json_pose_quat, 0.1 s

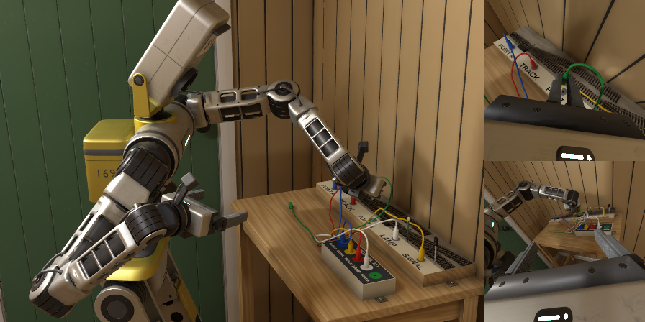R 223 -280 279, 55 82 -18, 81 -57 -14, 110. L 580 164 124, 38 72 -58, 83 -54 -13, 11. Base. Camera 393 -1587 872, -9 93 -35, 100 8 -3
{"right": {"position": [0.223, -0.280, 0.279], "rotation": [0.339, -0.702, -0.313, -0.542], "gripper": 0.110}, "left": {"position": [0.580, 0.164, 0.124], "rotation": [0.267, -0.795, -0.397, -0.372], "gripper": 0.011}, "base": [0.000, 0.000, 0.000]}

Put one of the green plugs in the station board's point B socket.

{"left": {"position": [0.581, 0.164, 0.087], "rotation": [0.245, -0.765, -0.436, -0.406], "gripper": 0.000}}
